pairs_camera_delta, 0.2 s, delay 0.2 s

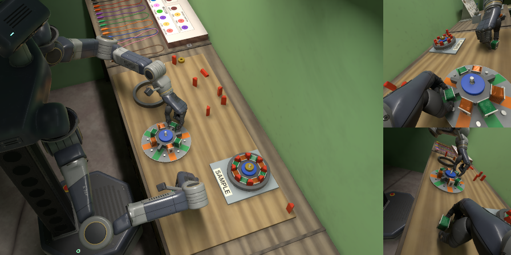R -53 232 1316, -28 58 76, 6 -79 62, 20, tips 15 22 124, 15 72 125, 6 43 74, -10 40 66, -22 39 59. L -72 -8 1493, -14 82 56, -92 -31 24, 10, tips 14 -30 124, 16 -65 125, 6 -45 63, -10 -43 55, -22 -42 51. Base. Camera 2011, 0 -62 -79

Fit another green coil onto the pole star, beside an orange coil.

R: position x=+0 y=+0 z=+0 grip=+1 thumb thumb_x=+0 thumb_y=+0 thumb_z=+0 index index_x=+0 index_y=+0 index_z=+0 middle middle_x=+0 middle_y=+0 middle_z=+0 ring ring_x=+0 ring_y=+0 ring_z=+0 little little_x=+0 little_y=+0 little_z=+0 | L: position x=-7 y=+12 z=-8 rotation rx=-0.1 ry=-0.1 rz=+0.3 grip=-10 thumb thumb_x=+5 thumb_y=-18 thumb_z=-6 index index_x=+2 index_y=+17 index_z=-6 middle middle_x=+0 middle_y=+0 middle_z=+0 ring ring_x=+0 ring_y=+0 ring_z=+0 little little_x=+0 little_y=+0 little_z=+0 | base forward=+0 left=+0 turn_left=+0.0
